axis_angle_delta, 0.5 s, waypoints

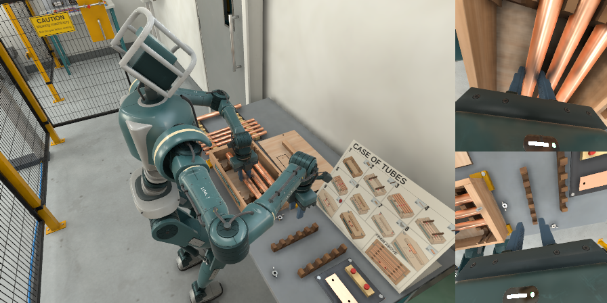R 326 -427 184, -1 0 -100, 1 -100 0, 31. L 307 -92 46, 0 0 -100, 100 0 0, 27. Base. Camera -55 -860 941, 27 70 -66, 90 -42 -8

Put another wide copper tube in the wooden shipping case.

right position: 0.0 0.1 0.0; rotation: -0.15 -0.31 -0.94 0.5
left position: 0.0 -0.1 -0.7; rotation: -0.77 -0.63 -0.09 0.1; gripper: 4.2
base: 0.0 0.0 0.0
